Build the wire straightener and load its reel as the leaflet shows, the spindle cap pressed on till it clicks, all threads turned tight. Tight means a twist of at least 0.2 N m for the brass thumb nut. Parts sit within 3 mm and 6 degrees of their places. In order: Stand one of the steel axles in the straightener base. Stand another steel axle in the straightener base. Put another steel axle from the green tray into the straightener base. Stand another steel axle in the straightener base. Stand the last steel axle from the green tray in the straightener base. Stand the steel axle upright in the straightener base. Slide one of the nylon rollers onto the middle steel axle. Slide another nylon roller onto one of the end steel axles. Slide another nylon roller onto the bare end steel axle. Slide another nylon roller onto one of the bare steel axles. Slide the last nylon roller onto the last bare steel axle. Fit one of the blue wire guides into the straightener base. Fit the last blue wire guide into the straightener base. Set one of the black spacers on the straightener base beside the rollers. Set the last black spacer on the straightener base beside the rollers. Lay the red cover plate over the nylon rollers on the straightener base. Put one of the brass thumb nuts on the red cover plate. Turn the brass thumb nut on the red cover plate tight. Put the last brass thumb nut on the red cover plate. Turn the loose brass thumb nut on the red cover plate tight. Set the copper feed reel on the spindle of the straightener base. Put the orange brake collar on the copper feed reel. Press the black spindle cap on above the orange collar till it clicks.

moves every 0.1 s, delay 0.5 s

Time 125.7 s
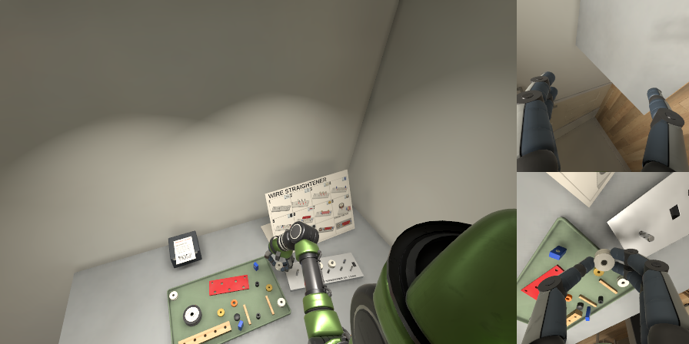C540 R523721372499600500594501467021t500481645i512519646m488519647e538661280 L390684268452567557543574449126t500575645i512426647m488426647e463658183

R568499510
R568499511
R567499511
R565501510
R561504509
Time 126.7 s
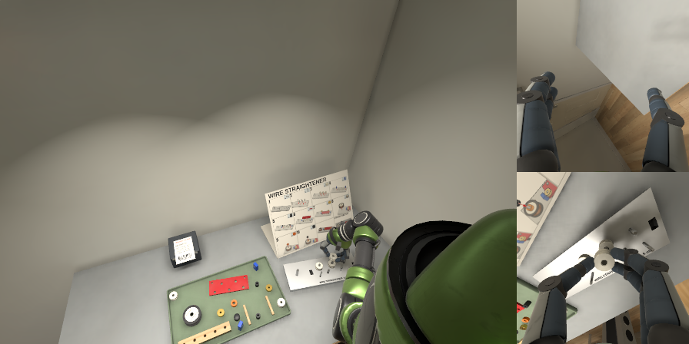C540 R578722381499600500594501467021t500481645i512519646m488519647e557653299 L390684268452567557543574449126t500575645i512426647m488426647e462658182

hold
hold
hold
R500500500
R500501500
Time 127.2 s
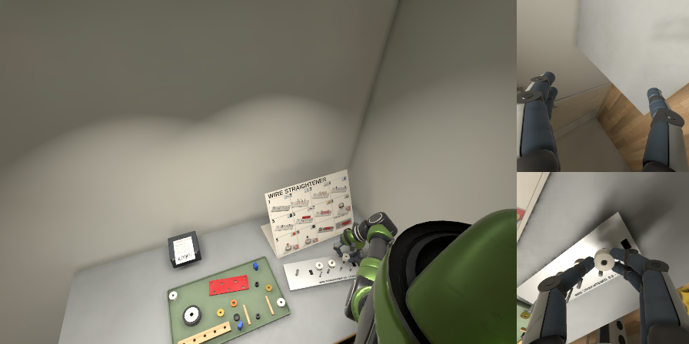C540 R587726383500600500594500467021t500481645i512519646m488519647e562649304 L390684268452567557543574449126t500575645i512426647m488426647e462658182

R500503499
R499505497
R499510497
R499515497
R500517499
R500516499
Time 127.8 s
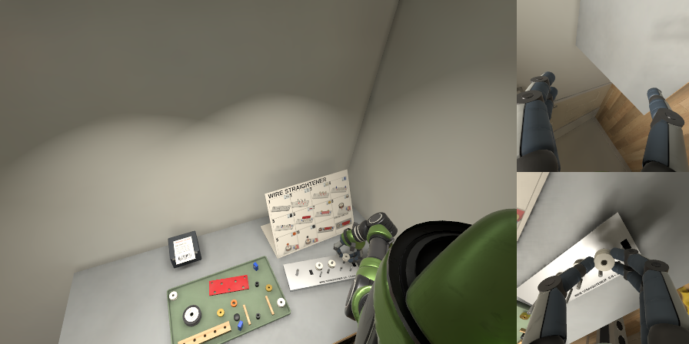C540 R588726383500600500594500467021t500481645i512519646m488519647e563649305 L390684268452567557543574449126t500575645i512426647m488426647e462658182

hold
hold
R500500498
hold
hold
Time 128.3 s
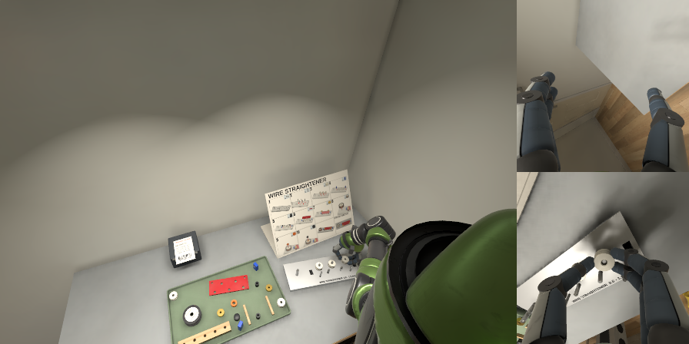C540 R588732383500600500594500467021t500481645i512519646m488519647e564648306 L390684268452567557543574449126t500575645i512426647m488426647e462658182

hold
hold
Rt500506498i500495499m500495498
Rt500502500i500498500m500498500
Rt500499500i500501500m500501500
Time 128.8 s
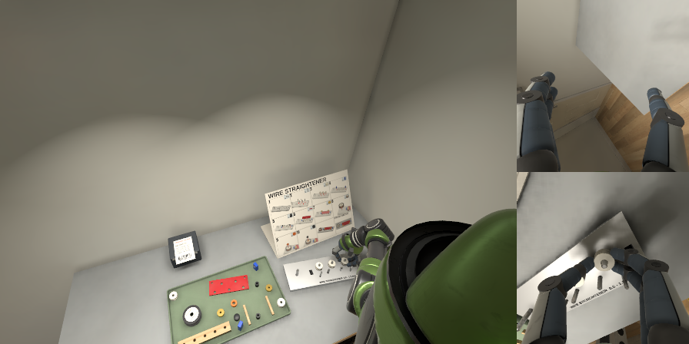C540 R588734382500600500594500467021t500481645i512519646m488519647e564647307 L390684268452567557543574449126t500575645i512426647m488426647e462658182

Rt500498500i500502500m500502500
Rt500497500i500504500m500503500
Rm500503500
Rt500498500
hold
R499497499t500499500
R499488499t500499500
R499478499
